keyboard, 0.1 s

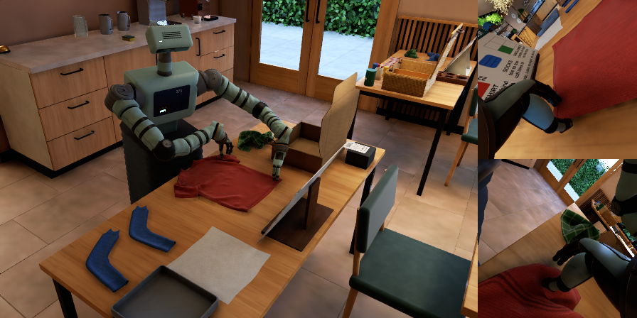R -46 947 1681, 0 100 1, 56 -1 83, 37, tips 13 15 105, 18 64 105, 4 64 105. L 192 949 1489, -1 100 0, 16 0 99, 36, tips 13 -15 104, 18 -63 105, 3 -64 105. Base. Camera 968, 1 50 87, 100 -2 0

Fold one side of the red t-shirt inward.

R> f4 x1 L> a1 f3 w1
